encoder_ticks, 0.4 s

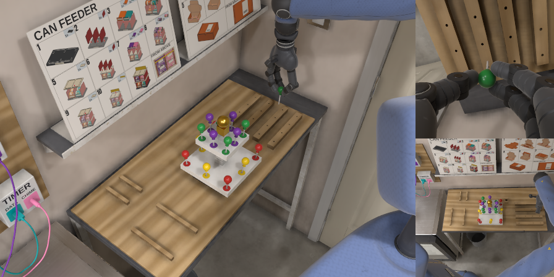R joints 118 32 -127 85 -75 24 126, 870 -307 152, -3 -6 -100, 98 21 -4, 13, tips 0 -19 176, 15 17 178, -15 16 177. Torso joints 679. Base. Camera -127 400 1091, 65 -27 -71, -38 -93 1
3390,2407,605,3017,1194,2320,3485,13,0,-19,176,15,17,178,-15,16,177,679,0,0,2048

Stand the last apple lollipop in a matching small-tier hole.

3438,2352,613,3081,1199,2361,3597,0,0,-7,171,15,8,174,-15,8,174,680,0,0,2048
